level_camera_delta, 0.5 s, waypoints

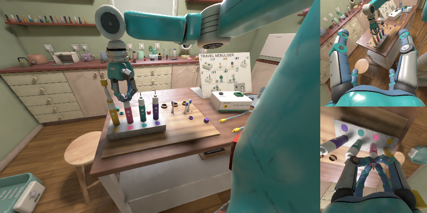R -127 186 348, -1 100 0, -96 -1 28, 13, tips 0 -13 122, 13 0 122, 0 14 123, -14 0 122. L -356 -71 -8, 49 40 78, 86 -39 -33, 126, tips 0 73 123, 73 0 123, 0 -73 123, -73 0 123. Base. Head -49 33. Camera 349, 0 54 84, 100 0 0

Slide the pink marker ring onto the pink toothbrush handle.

R500501500500500500487t500517489i474500482m500473481r526500483 L499500501 B500500500 E501500
